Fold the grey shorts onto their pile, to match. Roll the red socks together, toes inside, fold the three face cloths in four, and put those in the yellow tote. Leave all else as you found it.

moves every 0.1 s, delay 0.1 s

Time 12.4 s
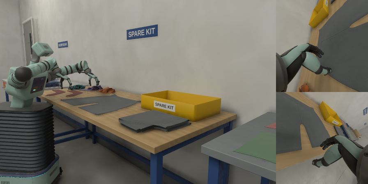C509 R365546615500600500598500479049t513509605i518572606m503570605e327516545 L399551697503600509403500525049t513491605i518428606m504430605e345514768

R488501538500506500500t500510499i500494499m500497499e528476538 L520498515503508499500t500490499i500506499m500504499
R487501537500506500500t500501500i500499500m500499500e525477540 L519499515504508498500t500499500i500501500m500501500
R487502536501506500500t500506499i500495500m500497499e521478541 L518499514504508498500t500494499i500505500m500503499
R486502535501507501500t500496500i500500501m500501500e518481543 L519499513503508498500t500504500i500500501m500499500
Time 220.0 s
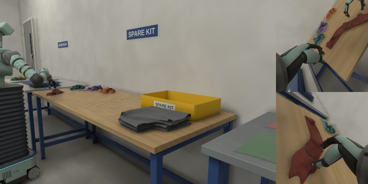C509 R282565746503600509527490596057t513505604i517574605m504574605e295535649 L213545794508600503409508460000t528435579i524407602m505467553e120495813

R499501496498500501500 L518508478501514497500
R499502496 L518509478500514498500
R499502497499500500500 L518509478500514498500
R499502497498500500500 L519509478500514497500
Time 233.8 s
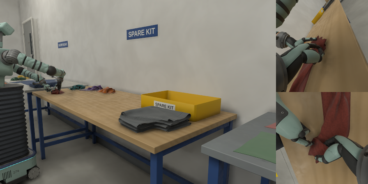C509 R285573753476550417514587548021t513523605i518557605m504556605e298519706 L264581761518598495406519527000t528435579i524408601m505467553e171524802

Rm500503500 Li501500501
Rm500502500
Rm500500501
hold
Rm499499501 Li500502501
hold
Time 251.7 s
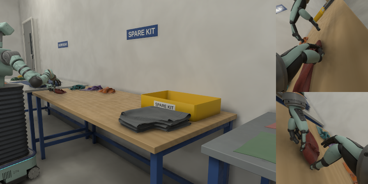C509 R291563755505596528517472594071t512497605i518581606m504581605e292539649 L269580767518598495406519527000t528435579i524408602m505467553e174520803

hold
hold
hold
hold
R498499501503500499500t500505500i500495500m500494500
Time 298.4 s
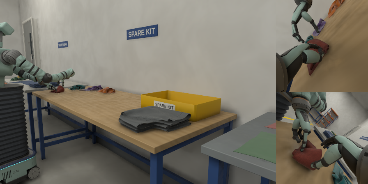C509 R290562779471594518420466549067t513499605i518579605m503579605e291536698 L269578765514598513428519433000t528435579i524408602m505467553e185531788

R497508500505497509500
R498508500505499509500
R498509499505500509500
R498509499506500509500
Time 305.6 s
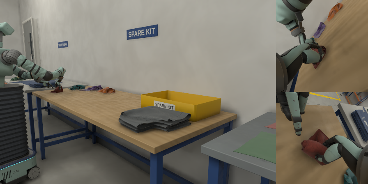C509 R284574781529594484418533546017t514526604i517555605m504555604e289531707 L265570755514598513428519433000t528435579i525408602m505467553e186534784

R496497500492500486500 L499497497
R496497500492501486500
R496497500492500487500i500493499 L500498499
R496498500492500487500 L501497499
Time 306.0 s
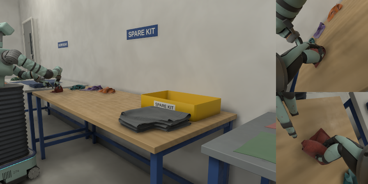C509 R284573781545585475426552542016t514526604i517555604m504555604e288528713 L265569754514598513428519433000t528435579i525408602m505467553e187534784

R496499500493500486500t500510497 L501497500
R497498500493500486500i500493498m500497499
R497499499492501487500 L501498500
R496499499492501487500 L502497501
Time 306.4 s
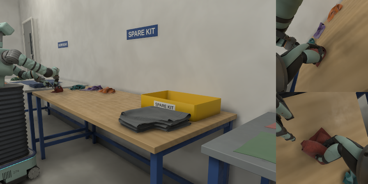C509 R284573781561571466438570535016t513526604i517554605m504555604e285525719 L266569754514598513428519433000t528435579i525408602m505467553e187534783

R496499500492500487500e483498515 L502497501
R496499500492500487500m500497500 L501498501
R497499499494500489500 L501498501
R498499499496500492500 L501498501
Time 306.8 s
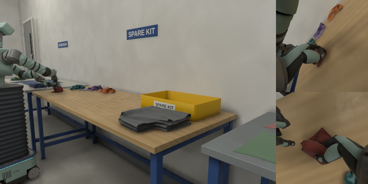C509 R283572781573553457454585526016t513526604i518554605m503554604e278523725 L267569755514598513428519433000t528435579i525408602m505467553e188533783

R498499499498500496500m500497499
Rt500511497i500493498
hold
hold
hold
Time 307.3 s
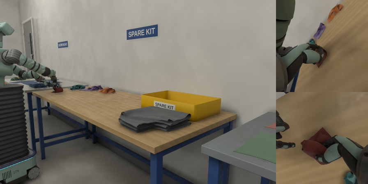C509 R282572781577546455460589523016t513525604i518554605m503554605e276523727 L267569756514598513428519433000t528435579i525408602m505467553e188533784

Rm500497499
L501497502500499500500
R498500500 L504496506500497500500
R497501501 L505495510500495500500
R496501501 L505495513500493500500
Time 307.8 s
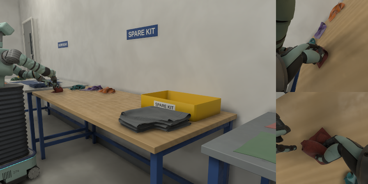C509 R282573781577546455460589523016t513525604i518553605m503554605e275523728 L269568758514598513430519431000t528435579i525408602m505467553e188533783

R497500500 L502498514500493500500e502496501
R498499499 L497503512
L494506510
L493509508
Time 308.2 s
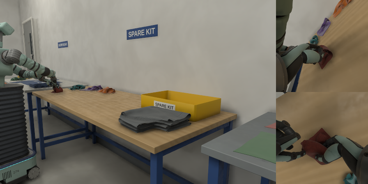C509 R281574781577546455460589523016t513525604i518553605m503554605e274523728 L269568763512598514436519426000t528435579i525408602m505467553e188532784

L494510507
L494509505
L495509504i499500500
L496509502
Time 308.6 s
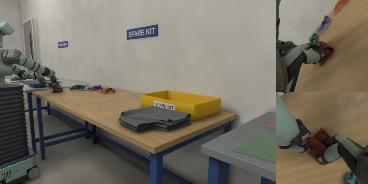C509 R281574782577546455460589523015t514526604i518554605m503554604e274523728 L267573766513598514436519426000t528435579i525408602m505467553e185533786

Rt500511497 L497509501
L498507501
L499504501i498500500
L499502501
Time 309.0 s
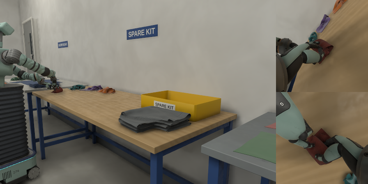C509 R281574782577546455460589523015t515527604i517557605m503553604e274523728 L266576767513598514435519426000t528435579i526407602m505467553e184534786

Li497501501
hold
hold
Li497501501
hold
Li496501500
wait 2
Li497501500
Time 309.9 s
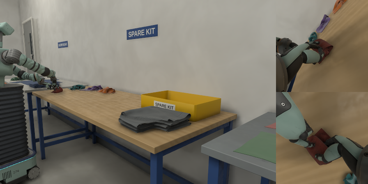C509 R281574782577546455460589523015t515527604i517557606m503553604e274523728 L266577767513598514435520426000t528435579i524407602m505467553e184534786

hold
Li497502501
hold
R499497499t498505498i500492498m500499500
R499496499t498497500i500499500m500504501
R499494500500499500500t497492501i500503500m500507501
R499493500500499501500t497492500m500507500
R499494500500500501500t497493500i501500499m500505500
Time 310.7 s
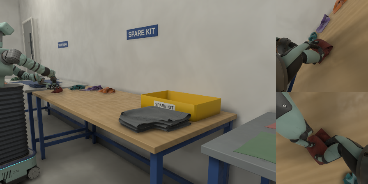C509 R281573782577546456460589523023t515523604i517561606m503557605e274523728 L266577767513598514435520426000t528435579i523408602m505467553e184534786

R499495500t498495500m500502500
Rt499498500i501496499 Li499501500
Rt500501500i501495499m500499500 Li500501500
Rt501503500i501498499
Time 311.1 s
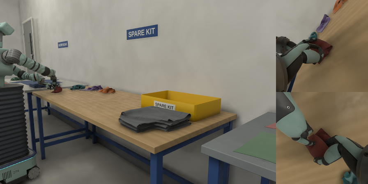C509 R281572782577547456460588523033t512517604i518564605m503561605e274522729 L266577767513598514436520426000t528435579i523408602m505467553e184534786

Rt501507499i500496499m500498499
Rt501511498i500493499m500497499 Li500501501
Rt501512497i500491499m500497499
Ri500491499m500497500 Li501501501
Rt500504499
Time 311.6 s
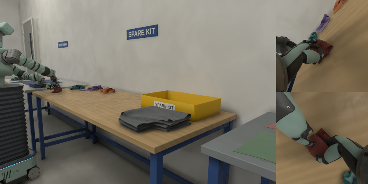C509 R281572782577547456460588523023t513525603i518563605m503559604e274522729 L266577767513598514436520426000t528435579i523408602m505467553e184534786

Rt500501500i500494499
Rt500499501i500495500 Li499500500
Rt500499501i500496500
Rt500499500 L499500500500500501500i499500499
hold
R497497500501500502500t500499500i500497499m500501500
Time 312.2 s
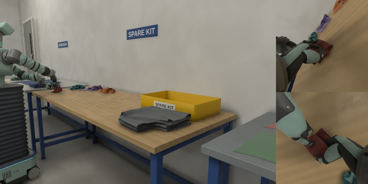C509 R281572782577547456460588523024t512524604i517563606m503557605e274522729 L266577767513598515436520426000t528435579i524408602m505467553e184534786

R494494503503500504500t500491501i500504500m500508501
R491490505504500507500t500481501i500513500m500518501
R488487507506500511500t500477500i501516500m500521500
R489485507508500514500i501514499 Li500500501
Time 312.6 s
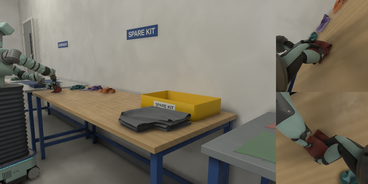C509 R279571784575551457456586526032t512519604i517566606m503562605e275521728 L266577767513598515435520426000t528435579i524408601m505467553e184534786

R494485503508500515500
R500485500508500514500i500502500
R502485499509500514500
R502486499508500514500 Li500502501
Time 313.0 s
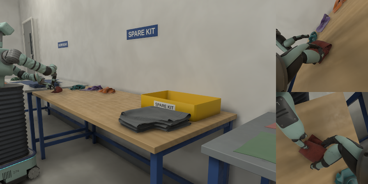C509 R276565786560572466438569536069t512499604i518582605m503580605e280521725 L266577767513598515436519426000t528435579i524407602m505467553e184534786

R502487499508500514500i500499500
R503489500508500514500
R503493500508500515500
R503495499508500515500
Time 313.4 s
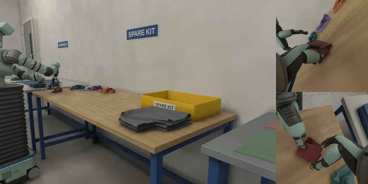C509 R277560787543587476424549543069t512498604i518580605m503580605e286522719 L266577767513598515436519426000t528435579i524407602m505467553e184534786

R504496498508501514500 Li501502500
R505497498508501514500
R505498497509500514500
R505498496509500514500 Li500501500
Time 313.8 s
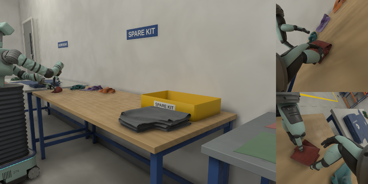C509 R278559787522597487416525548069t512498604i518580605m503580605e289526713 L266577767513598515436519426000t528435579i525408602m505467553e184534786

R506498496508500514500
R507499495508500514500e498512491 L499499499
R507499495508500514500
R507499494508500514500 Li499501500
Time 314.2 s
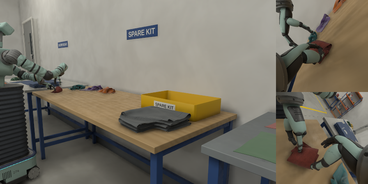C509 R280559786500600500413500550069t512498604i518580605m503580605e289531707 L266577767513598515436519426000t528435579i525408602m505467553e184534786

R508499494509500514500 L499499500
R508499494508500513500
R506499495506500510500
R503499497504500507500
